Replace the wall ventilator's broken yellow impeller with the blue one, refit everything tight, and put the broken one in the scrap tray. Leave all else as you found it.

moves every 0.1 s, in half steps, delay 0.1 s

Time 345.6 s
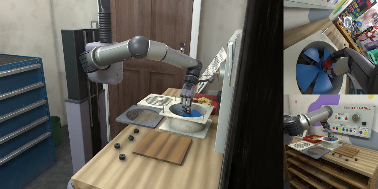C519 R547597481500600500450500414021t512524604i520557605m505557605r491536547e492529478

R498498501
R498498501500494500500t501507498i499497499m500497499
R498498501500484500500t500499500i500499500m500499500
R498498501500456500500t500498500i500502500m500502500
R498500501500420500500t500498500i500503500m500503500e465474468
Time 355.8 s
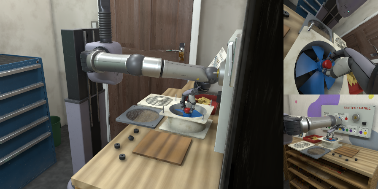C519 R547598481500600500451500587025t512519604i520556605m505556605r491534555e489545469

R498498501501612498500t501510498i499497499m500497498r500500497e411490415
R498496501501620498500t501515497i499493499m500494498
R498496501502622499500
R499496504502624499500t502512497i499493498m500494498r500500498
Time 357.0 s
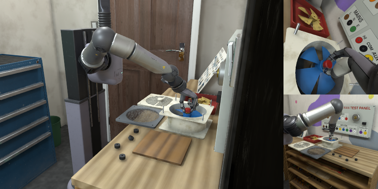C519 R546598482500600501599500511021t511522604i520555605m506556605r491535549e463514461

R498496499498566501500
R501496498498582501500
R501496498498602499500
R502496499496618499500
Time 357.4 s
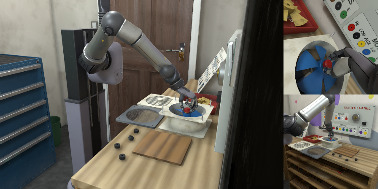C519 R546598481499600501593501463021t513522604i520556605m506556605r491536547e469506472

R502496501496624499500t502510498i499493498m499495498r500501500
R502496501496624499500t502508498i499494498m499497498e567508566
R502496501498624499500t502510498
R500496500498624499500t502512497m500497499
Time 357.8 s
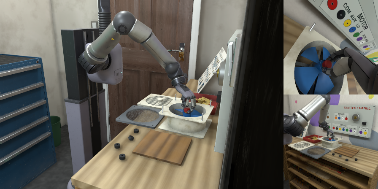C519 R546598481500600500541500409022t513520604i520555605m505554604r491537547e480507483

R500496500498624499500t502514496m500497499e561540548
R502496501498622499500t502515496i499494498m500496499
R501496502500618500500
R499496502500584500500e535544516
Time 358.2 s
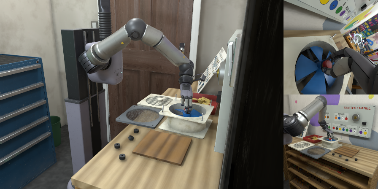C519 R546598481500600500467500405021t512521604i520555605m505555605r491537547e491514491

R499496502500544500500
Rt502511497
Rt502508498i499495499m500497499
hold
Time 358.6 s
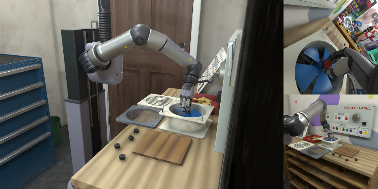C519 R546598481500600500450500413022t513521604i520556605m505555605r491537547e493518491

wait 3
R500496500
hold
hold
R500496500500490500500t501505499i500497499m500498499
R500496500500474500500t500501500i500499500m500499500
R500496500500438500500t500499500i500502500m500501500
R500496500500402500500t500498500i500503500m500503500e457452476
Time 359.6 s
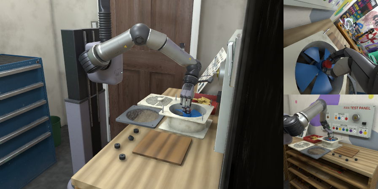C519 R547598481500600500459500409023t513520604i520556605m505556605r491537547e491515491

R498496501500378500500t500497500i500505500m500504500
R497498503500370500500t500496500i500506500m500505500r500499502e435454451
R497500503500368500500t499497500i500504500m500504500r500498505
R496500505500368500500r500498505
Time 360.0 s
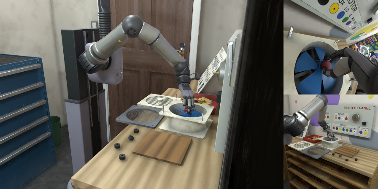C519 R547597481500600500531500405032t513516605i520561605m505560605r491536548e481507483

R497500503500368500500t499500500m501502500r500498505e429490428
R497498503500372500500t500501500r500499504
R499498504500396500500
R499498504500422500500r500500502
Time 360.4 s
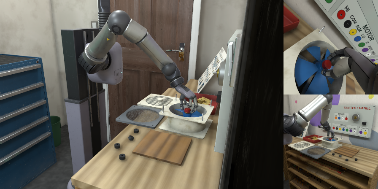C519 R546597481500600500590500456034t512516605i520562605m505563605r492534554e469506472

R501500504500442500500
R499498502502448501500e497490510
R501498502500448500500
R504496501499446498500
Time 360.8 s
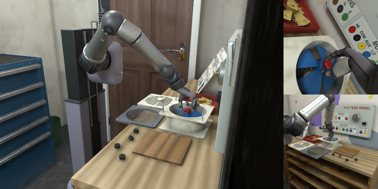C519 R546598481499600500600501493034t512516605i520562605m506563605r491534555e467505471

R501498502499444498500
R499500498500436500500
R499498498500426500500
R499498498500412500500
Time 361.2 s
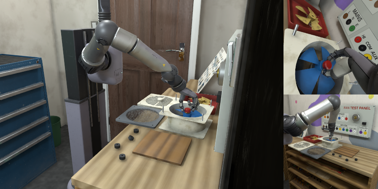C519 R547598481500600500596500529034t512516605i520562605m506563605r491534555e460522455

R498498499498398499500
R499498502500384500500
R499498504501374498500
R501498504502368499500
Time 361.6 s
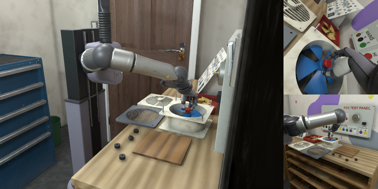C519 R546598481499600499560501580034t512516605i520562605m506563605r491534555e465538452

R499498504501366498500
R499498504500366500500
R499498504500366500500e604526589
R499496504499384502500
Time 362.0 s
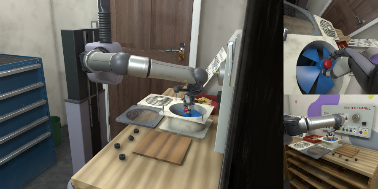C519 R546598481500600500482500598034t512516605i520562605m506563605r491534555e483543464

R499496504499426502500
R498496501
hold
hold
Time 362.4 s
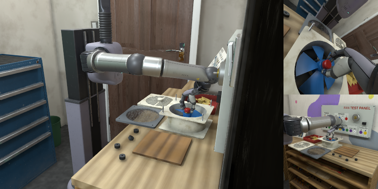C519 R546598481500600501443499582034t512516605i520562605m506563605r491534555e490545472

R500498500498500499500
hold
hold
Re497508497
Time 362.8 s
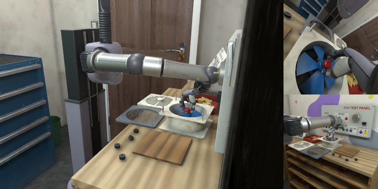C519 R547598481500600500443500582034t512516605i520562605m506563605r491534555e490545472

hold
hold
hold
hold
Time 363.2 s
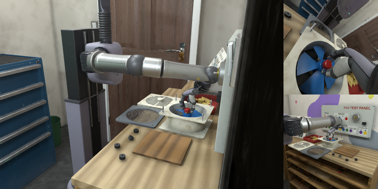C519 R546597481500600500443500582034t512516605i520562605m506563605r491534555e490546471

Rt500505500i500495500m500495500
R499498502500502500500
R499498502500504500500t500505500i500495500m500495500
R499500502500512500500t500504500i500495500m500495500
R499500502498546499500t500504500m499500500
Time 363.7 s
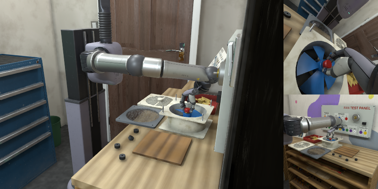C519 R547598481500600500444500583025t513521605i520558605m506558605r491534555e490546471

R498500501498584499500t500504499i500498499m500498499e436498430
R498498501501612498500t501510497i499496498m500496498r500500498
R498498501501622498500t502513496i499493498m500493498
R499498502501624498500r500500497
